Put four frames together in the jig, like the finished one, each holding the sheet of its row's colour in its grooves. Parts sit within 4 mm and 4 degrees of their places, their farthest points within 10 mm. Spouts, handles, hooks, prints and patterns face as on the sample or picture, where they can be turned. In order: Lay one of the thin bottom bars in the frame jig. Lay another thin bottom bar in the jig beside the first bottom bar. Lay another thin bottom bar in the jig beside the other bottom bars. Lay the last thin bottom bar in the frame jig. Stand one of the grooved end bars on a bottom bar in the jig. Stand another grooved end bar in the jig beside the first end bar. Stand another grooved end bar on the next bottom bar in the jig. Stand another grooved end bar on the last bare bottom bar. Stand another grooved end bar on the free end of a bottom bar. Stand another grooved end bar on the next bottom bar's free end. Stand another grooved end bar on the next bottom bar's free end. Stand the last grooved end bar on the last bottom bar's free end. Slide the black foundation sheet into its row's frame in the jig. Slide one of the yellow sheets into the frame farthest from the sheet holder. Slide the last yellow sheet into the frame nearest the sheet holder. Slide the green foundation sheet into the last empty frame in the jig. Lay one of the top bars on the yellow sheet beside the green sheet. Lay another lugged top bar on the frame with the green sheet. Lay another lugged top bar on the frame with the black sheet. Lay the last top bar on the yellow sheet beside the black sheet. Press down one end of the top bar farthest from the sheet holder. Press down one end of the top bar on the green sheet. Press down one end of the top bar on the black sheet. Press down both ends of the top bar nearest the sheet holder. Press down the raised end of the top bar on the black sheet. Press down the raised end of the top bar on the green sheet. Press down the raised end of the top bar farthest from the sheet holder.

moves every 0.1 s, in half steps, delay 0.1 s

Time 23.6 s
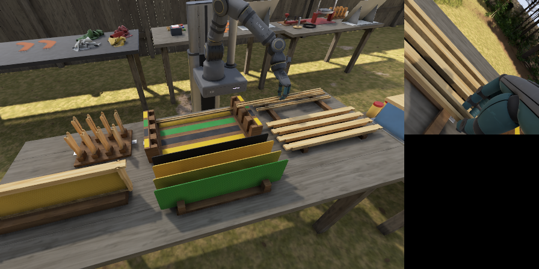C543 R585618441501600500525500403015t512529606i519556607m502556608e522534506

R349492461
R349494462
R348494464
R348492464
R348492466
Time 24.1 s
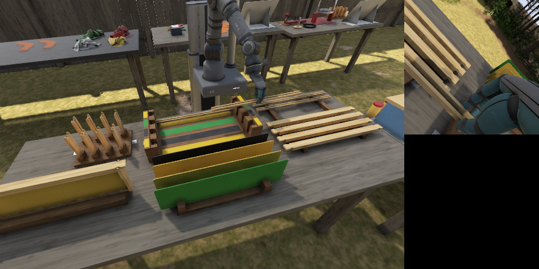C543 R556616434501600500525500403015t512529606i519556607m502556608e515530517

R347494468500500502500
R347494470
R346496472
R348496475
R347500477
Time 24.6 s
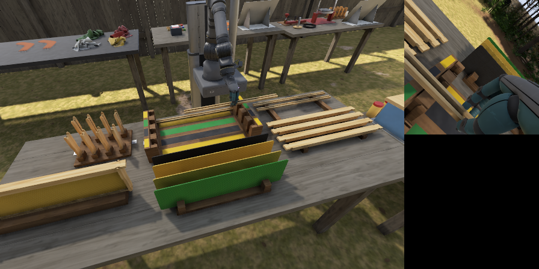C543 R526615428500600500524500403015t512529606i519556607m502556608e512529520

R347502479
R351508479
R361514482
R387524485
R418528490e452514475
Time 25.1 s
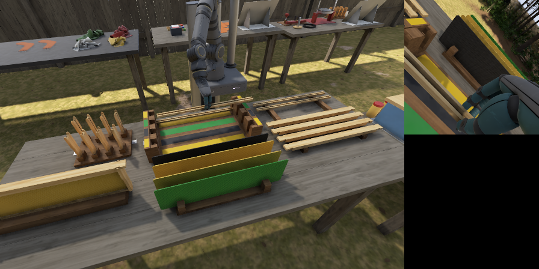C543 R497617424500600500524500403015t512529606i519556607m502556608e505531515

R454522496
R478512499
hold
hold
hold
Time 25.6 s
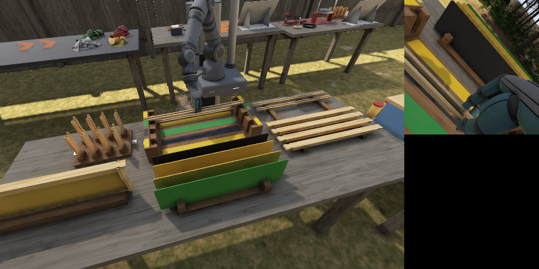C543 R488620423500600500525500403015t512529606i519556607m502556608e499532512

R500500498
R500502500
R500506502
R499514504
R500522502
R502532502
R502542500
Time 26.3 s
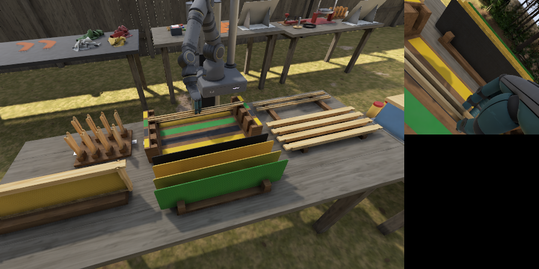C543 R488622424500600500524500403015t512529606i519556607m502556608e498533511

R500546500
R500546498
R498538500
R500524500
hold
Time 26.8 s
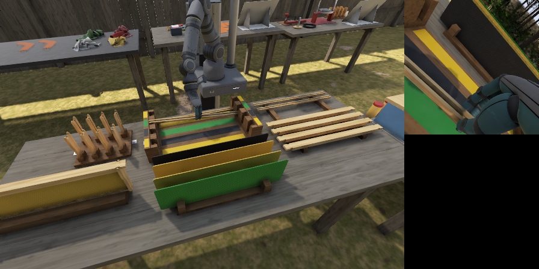C543 R488631424500600500524500403015t512529605i519556607m502556608e494535508

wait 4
R500500498
hold
R500502498
hold
hold
hold
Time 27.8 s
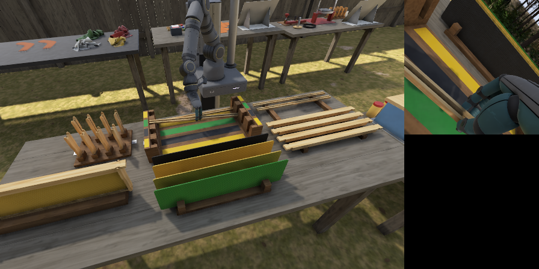C543 R489632424500600500524500403015t512529605i519556607m502556608e493535507

R500500500501500494500
R500502500503500486500
R500504500504500480500
R500508498504500480500
R500518498503500484500
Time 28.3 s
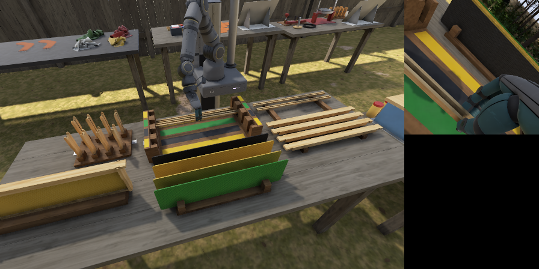C543 R489632424507600501524500403015t512529605i519556607m502556608e491536507

R502528498
R502536500
R502536500
R502526500
hold
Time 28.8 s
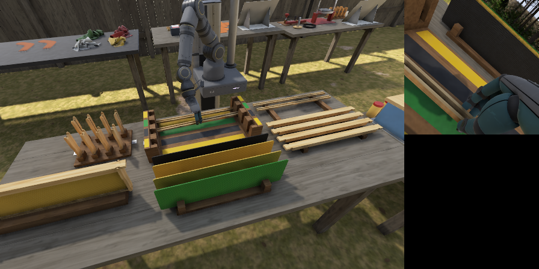C543 R489638424512599502524499403015t511529605i519556607m502556608e486539504

hold
hold
hold
Rt500504499i500497499m500497499
R500500498t500501500i500499500m500499500
Rt500499500i500501500m500501500
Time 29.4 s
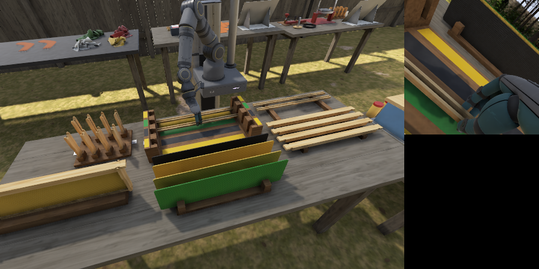C543 R489639424512599502524499403015t511529605i519556607m502556608e485540504

R500496498t500499500i500502500m500502500
R500478500t500499500i500502500m500502500
R502456500t500498500i500503500m500503500
R518424500500500502500t501495499i500504499m500504499
R541404501t502491499i499505499m501505498
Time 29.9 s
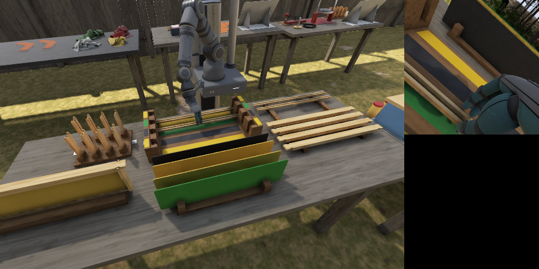C543 R489637424512599502524499403019t510527606i519558607m502558608e487539505

R577404505499500504500t502493499i499502498m501501497
R607422509i499500499m501499498
R632446513499500504500t501499500i500498499m501498499
R644468515
R649484519500500502500
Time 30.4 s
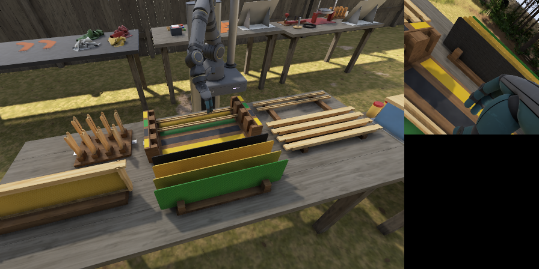C543 R504620425510600502524499403029t512519605i518561605m503560606e502532513

R651496521500500502500i500499500m500499500
R650504525499500504500
R651510529
R650514533500500502500
R650516535500500502500
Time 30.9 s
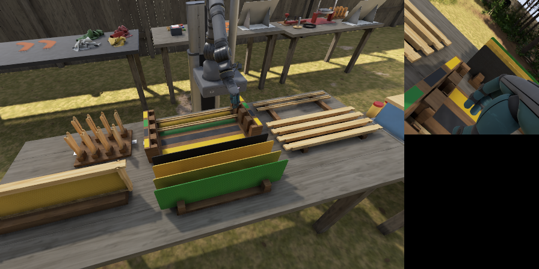C543 R533619429507600502525500403028t512519605i518559605m503559606e511530518

R650518537
R649518541498500502500
R648518545498502502500
R647518549497502503500
R645518550
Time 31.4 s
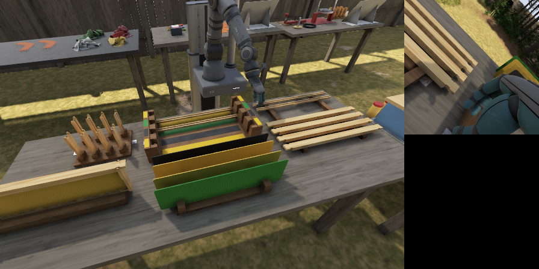C543 R563623437505600502525501403028t512519605i518559605m503559606e517531515

R644518554498500502500
R641520558498500502500
R640522562
R637524565500500502500
R635528567500500502500
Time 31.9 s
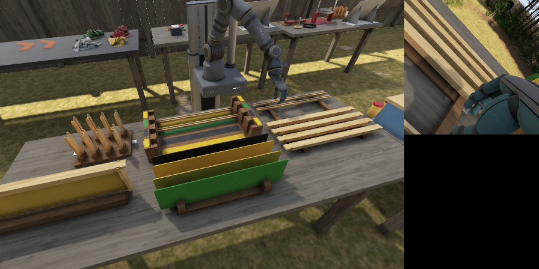C543 R591627448502600501524500403028t512519605i518559605m503559606e528534508

R627532567499500504500e579548468
R617536565
R593538553
R565538539
R536528522
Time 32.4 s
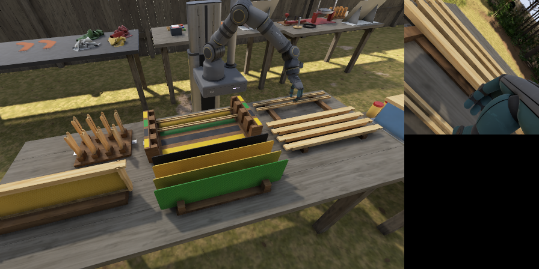C543 R616633460500600500524500403028t513519605i518559605m503559606e543543502

hold
hold
R500500500
hold
hold
R498510500
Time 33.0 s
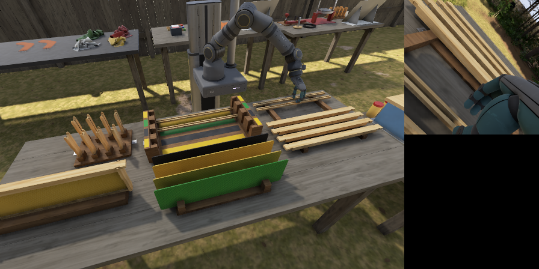C543 R621637463500600500524500403028t513519605i518559605m503559606e547547502

R498520500
R498530500
R498530500
R498522500
hold
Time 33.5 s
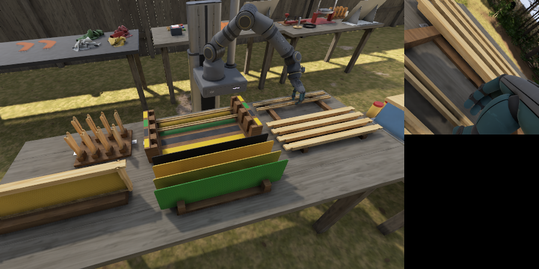C543 R621641464500600500524500403028t513519605i518559605m503559606e549548501

hold
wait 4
R497498497
hold
hold
Rt500505500i501497500m500497500
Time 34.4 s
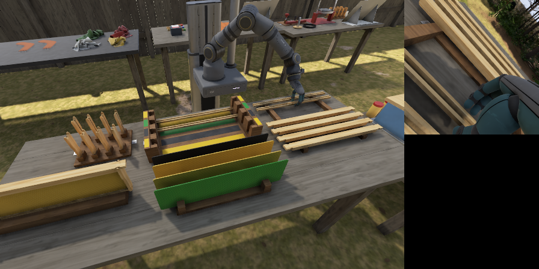C543 R620642463500600500524500403028t513519605i518559605m503559606e549549501

hold
hold
Rt500505500i500497500m500497500
Rt500505500
Rt501505500i500497500m500497500
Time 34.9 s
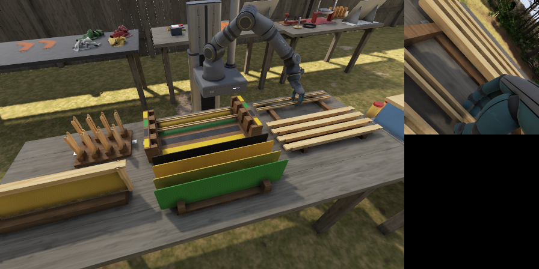C543 R620642463500600500524500403020t513524605i519556605m503556606e549549501

Rt500506499i500497500m500497500
Rt500507499
Rt499508499m499497500
Rt499508498i499497500m499497500
Rt499510498
Rm500497501
Rm500497500
hold
R498492498
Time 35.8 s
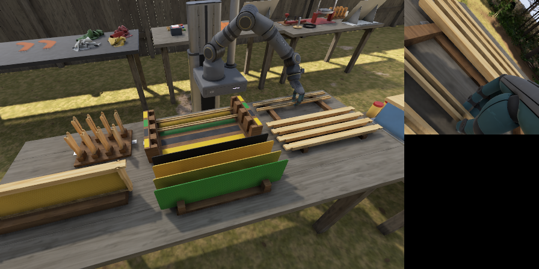C543 R620642463500600500524500403015t512528606i518555606m502555608e549549501

R498476498
R491450496
R479420491
R453404479
R424404465
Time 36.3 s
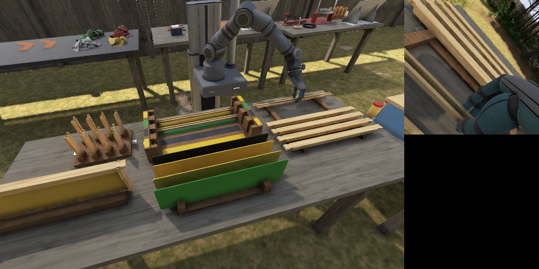C543 R619634463500600500524500403015t511528606i518555607m502556608e546546502

R395416454
R377434446
R367450442
R362464439
R358474438
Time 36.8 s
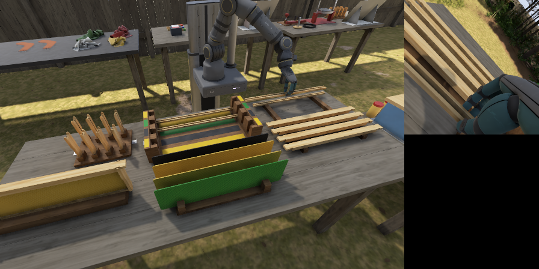C543 R598620453501600500525500403015t511528606i518555607m502556608e530535509

R357482436
R356488437
R357490436
R356492437
R357494436
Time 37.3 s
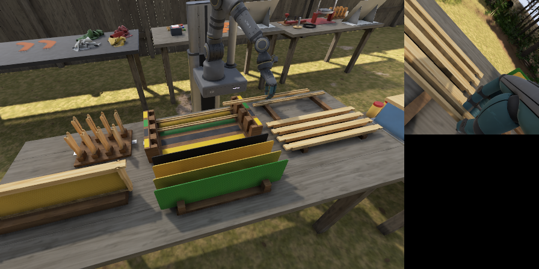C543 R570617441501600500524500403015t511528606i518555607m502556608e519530518

R357494436500500502500
R357494436
R357492436
R357492436
R356494437
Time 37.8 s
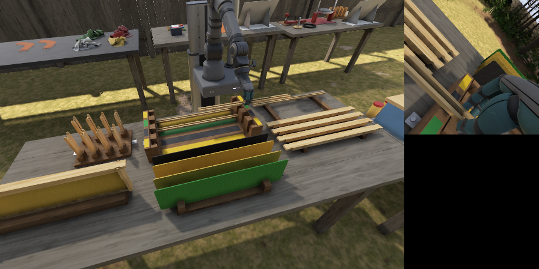C543 R542616429500600501524501403015t511528606i518555607m502556608e514530519

R356496437
R356500437
R357502436
R358506438
R364512439e443526442
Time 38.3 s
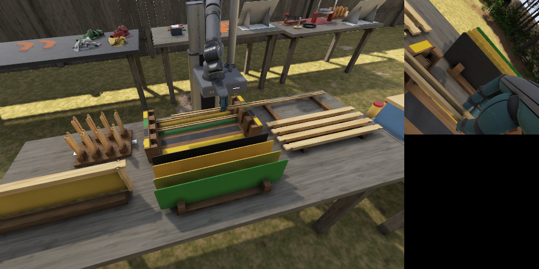C543 R513615416500600501524501403015t511528606i518555607m502556608e509531511

R380518449
R409526459
R440524474
R470518487
hold
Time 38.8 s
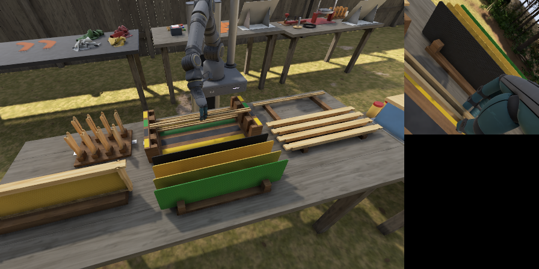C543 R494619408500600501524500403015t511528606i518555607m502556608e499537501

R497502497
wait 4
R502500500
hold
hold
hold
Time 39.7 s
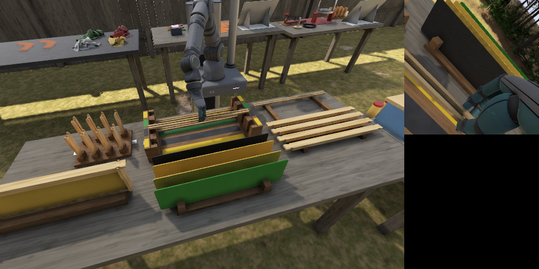C543 R493620407500600500524500403015t511528606i518555607m502556608e498537500

hold
R500504502500500498500
R501510504501502496500
R501518504
R502526502
R500536500
R498544500
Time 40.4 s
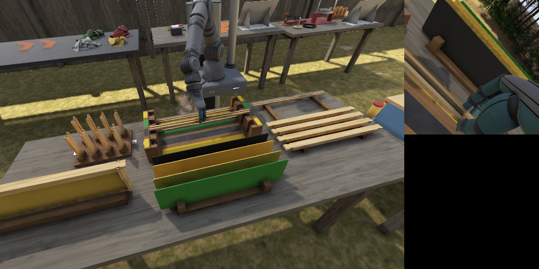C543 R493622408501600501524500403015t511528606i518555607m502556608e497538500

R498546500
R500544500
R500532500
hold
hold
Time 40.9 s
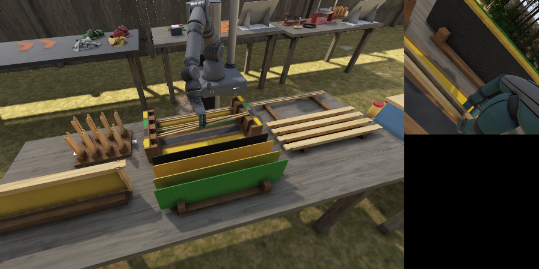C543 R493631408502600501524500403015t511528606i518555607m502556608e495540497

hold
hold
R500502500499500506500
R500504500497500512500
R500506498497498516500
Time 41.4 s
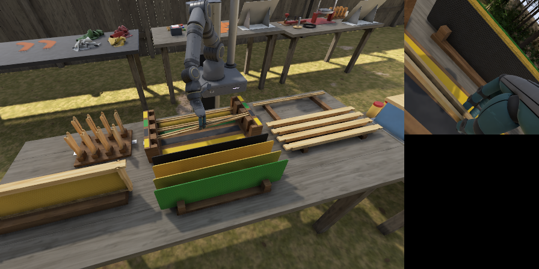C543 R493632408501600500523500403015t511528606i518555607m502556608e494540496

R500508498496498518500
R500516498
R500526500
R500534500
R500536500
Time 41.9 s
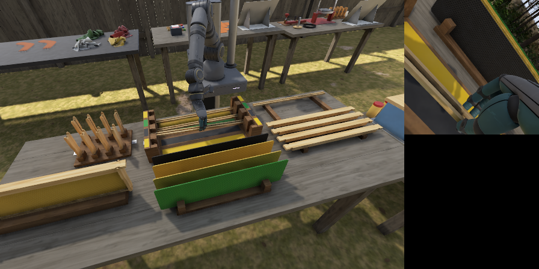C543 R493634408492600498524500403015t511528606i518555607m502556608e496540495

R500526500
hold
hold
hold
hold
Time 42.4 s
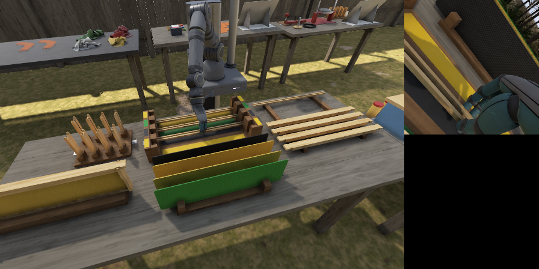C543 R493639408492600498524500403015t511528606i518555607m502556608e494542494

Rt500503499i500498499m500498499
Rt501500500i500499500m500499500
Rt500499500i500501500m500501500
R500496500t500499500i500502500m500502500
R500480500t500498500i500503500m500503500
R502458500t500497500i500503500m500504500
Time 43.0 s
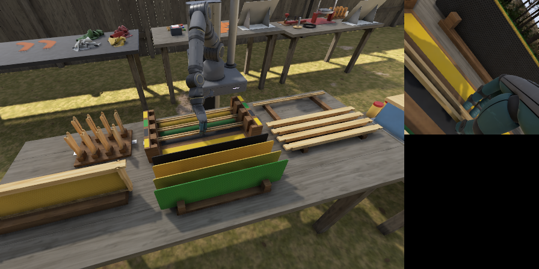C543 R493639408492600498524500403018t512526606i518557606m502557608e494542494

R511428505t500492499i500506499m501506498
R528406510t501493499i500504499m501503498
R558406523500500498500t501495499i500501499m501500498
R588418536i500498500m501498499
R612442547t501500500
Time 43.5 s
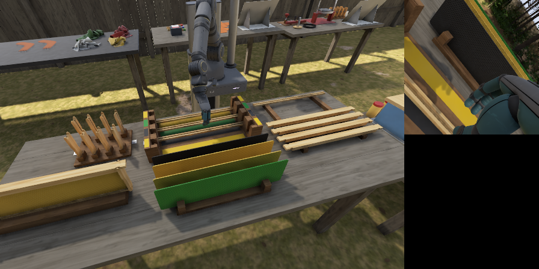C543 R498624410492600498524500403030t512519605i518561606m503561606e501537500

R625462554500500498500
R631480558
R631492558501500496500
R632502560
R632508562
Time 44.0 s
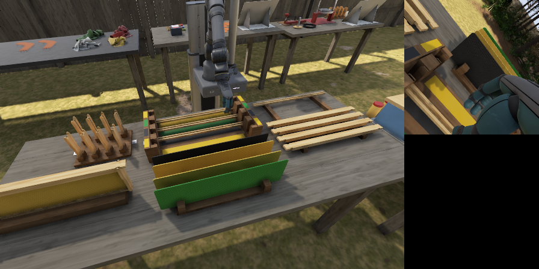C543 R523618421493600498524500403028t513519605i518559606m503560606e511531512

R632512562501500496500
R631514564
R629518563501502496500
R629518565501502496500
R627518565
